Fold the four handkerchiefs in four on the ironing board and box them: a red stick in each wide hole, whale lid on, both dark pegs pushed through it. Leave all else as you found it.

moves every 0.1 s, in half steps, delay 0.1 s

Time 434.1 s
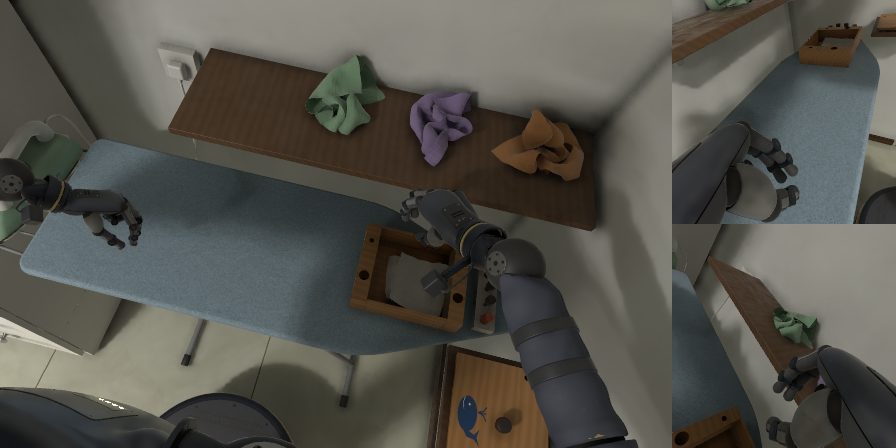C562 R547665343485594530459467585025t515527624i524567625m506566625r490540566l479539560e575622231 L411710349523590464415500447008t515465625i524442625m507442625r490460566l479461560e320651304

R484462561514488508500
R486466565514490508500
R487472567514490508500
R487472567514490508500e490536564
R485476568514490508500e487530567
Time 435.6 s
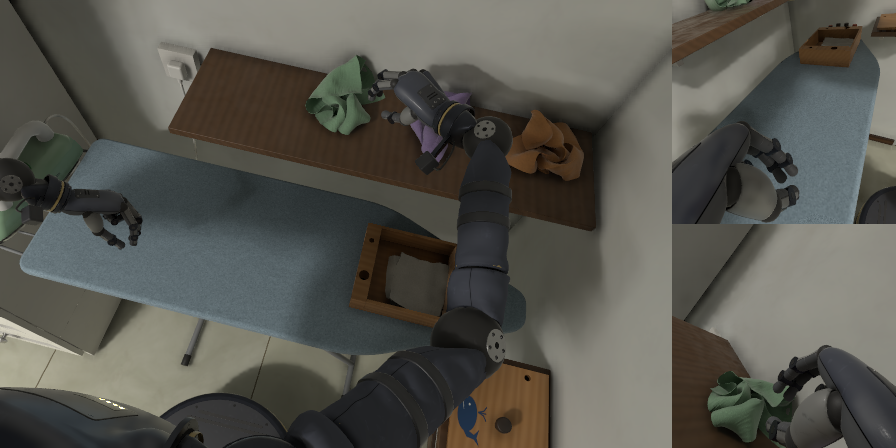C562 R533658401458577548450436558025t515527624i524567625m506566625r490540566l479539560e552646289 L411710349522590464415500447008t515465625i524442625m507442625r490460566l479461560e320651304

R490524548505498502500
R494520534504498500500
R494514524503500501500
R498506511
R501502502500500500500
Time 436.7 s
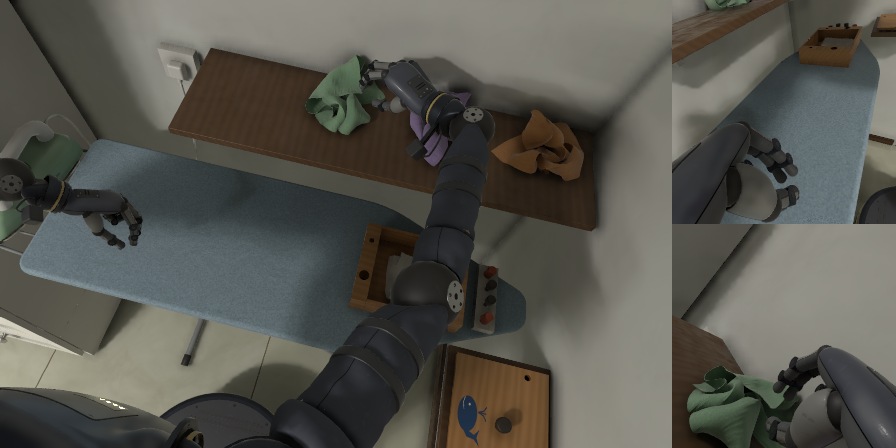C562 R531662410455574550450433555025t515527624i524567625m506566625r490540566l479539560e541643301 L411710349523590464415500447008t515465625i524442625m507442625r490460566l479461560e320651304

R496508508503498503500
R496508508503498503500
R494506507
R496504508503500501500
R497504510503498503500
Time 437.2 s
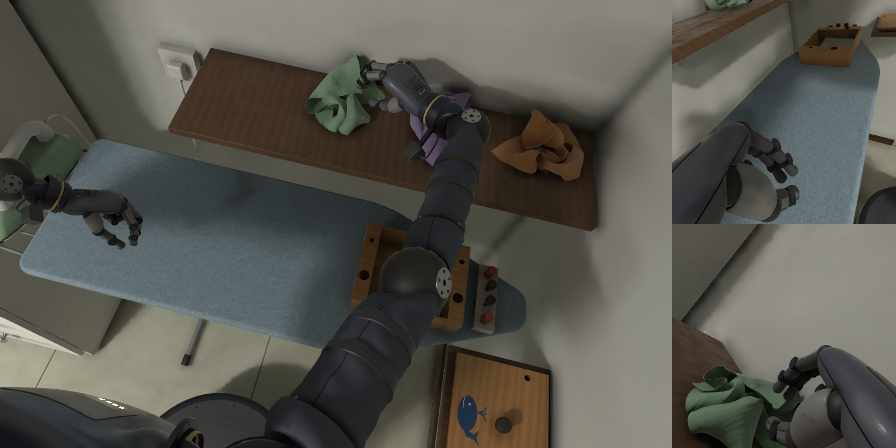C562 R529664412452572551451430552025t515527624i524567625m506566625r490540566l479539560e537640305 L411710349523590464415500447008t515465625i524442625m507442625r490460566l479461560e320651304

R495504508503498503500e463454537
R487502505503498503500e467456532
R487504500e478472521
R493500498500498500500e490488508
hold
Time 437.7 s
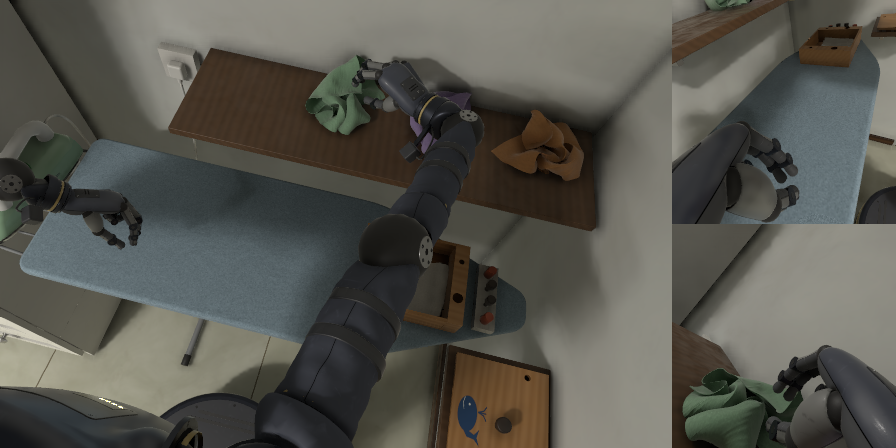C562 R527665413450569552452428550025t515527624i524567625m506566625r490540566l479539560e530631312 L411710349523590464415500447008t515465625i524442625m507442625r490460566l479461560e320651304

hold
hold
hold
R501504508499506498500e522544479
R493504511500510500500e540578453
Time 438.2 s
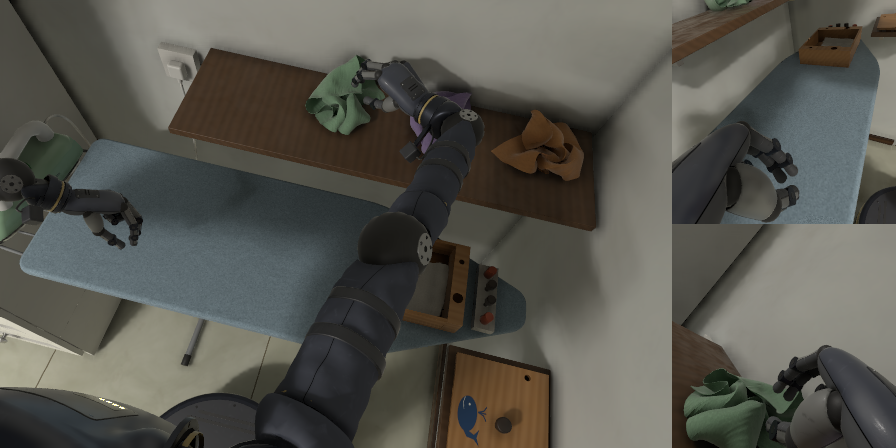C562 R527665414450569552452428550025t515527624i524567625m506566625r490540566l479539560e532635310 L411710349523590464415500447008t515465625i524442625m507442625r490460566l479461560e320651304

R489500506501514502500e539576451
R485500506501514502500
R486500509500514500500
R485502512500514500500
R488500509500510500500
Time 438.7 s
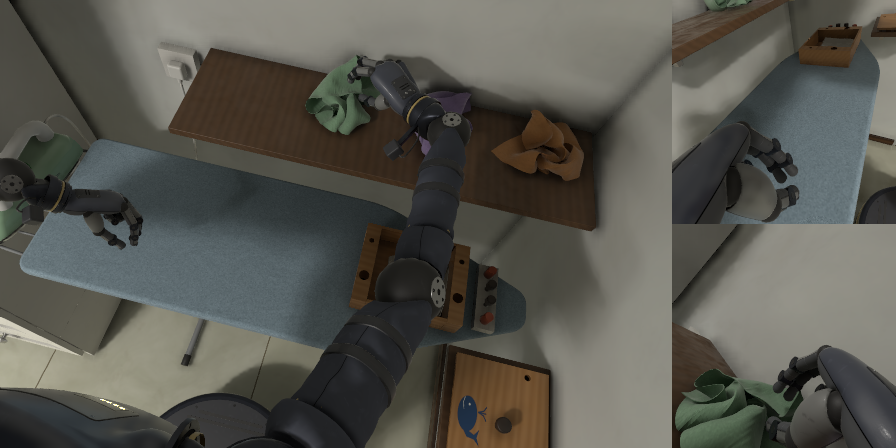C562 R525665416457570557458428556025t515527624i524567625m506567625r490540566l479539560e537648301 L411710349522590464415500447008t515465625i524442625m507442625r490460566l479461560e320651304

hold
hold
hold
hold
hold
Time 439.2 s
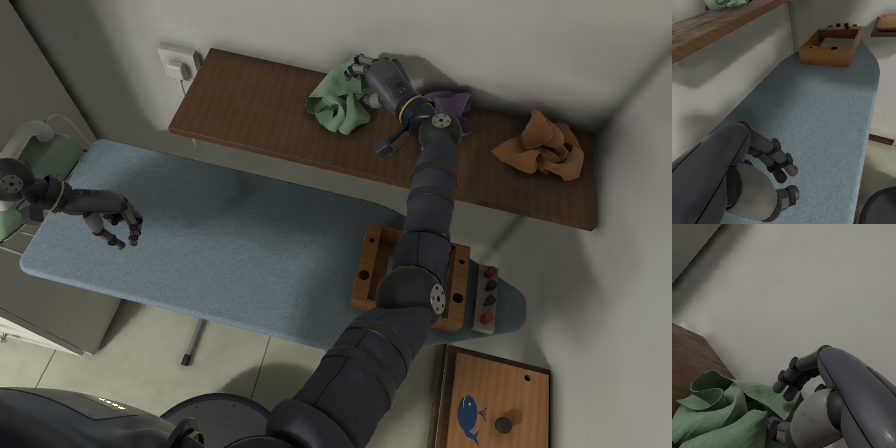C562 R524666417459570559460428557025t515527624i524567625m506567625r490540566l479539560e538649301 L411710349522590464415500447008t515465625i524442625m507442625r490460566l479461560e320651304

R499500498t500504500i500496500m500495500
R501502497
R503502497i500496500m500495500
R503502497t500503500i499496500m500495500
Rt500503500i500496500m500495500
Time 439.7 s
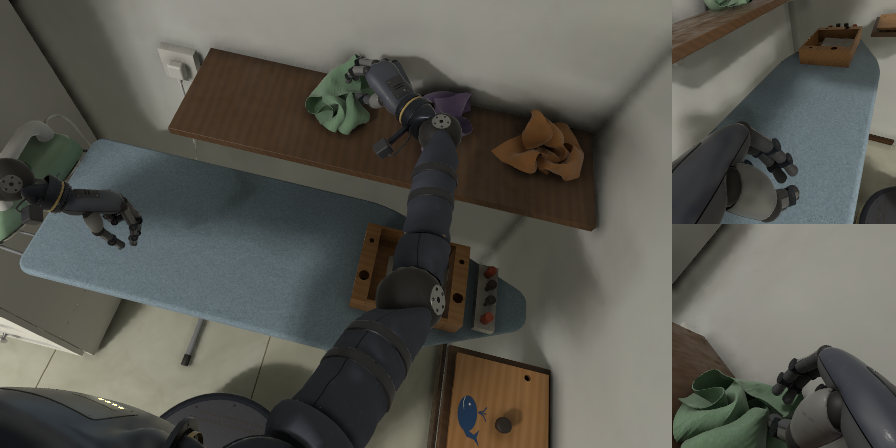C562 R524666417459570559460428557017t515530624i524563625m506561625r490540566l479539560e538649300 L411710349523590464415500447008t515465625i524442625m507442625r490460566l479461560e320651304

R501502497502500499500i500496500m500495500
R501502497t500503500i500496500m500495500
R503502497t500503500i500496500m500495500
Rt500503500i500496500m500495499
Rt500503500i500495500m500494499
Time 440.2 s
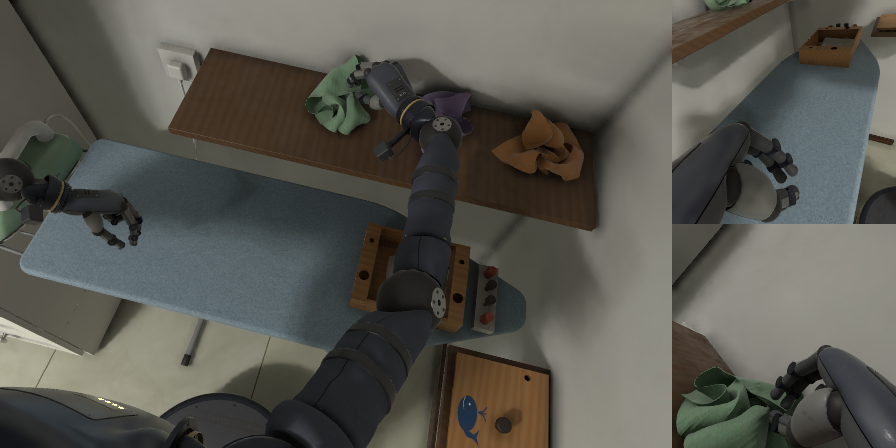C562 R524667416459569559460428557006t515535624i524557625m506554626r490540566l479539560e538650300 L411710349523590464415500447008t515465625i524442625m507442625r490460566l479461560e320651304

Rt500503500i500495500m500495500
Rt500503500i500495500m500496500
Rt500504500i500495499m500497500
Rt500505500i500495499
Rt500506500
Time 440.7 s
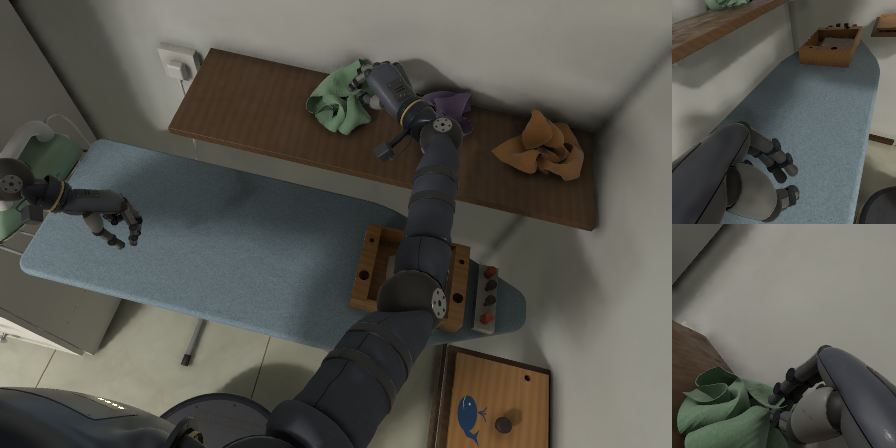C562 R524667416459569559460428557000t515537625i524550625m506549626r490540566l479539560e538650300 L411710349523590464415500447008t515465625i524442625m507442625r490460566l479461560e320651304

Rt500507499
Rt500507498i498498500m499495498
Rt501516494i497494497m499491495r500500498l500500498
Rt502524490i496490496m498487493r500500497
Rt503527489i496489495m498486492l501500497
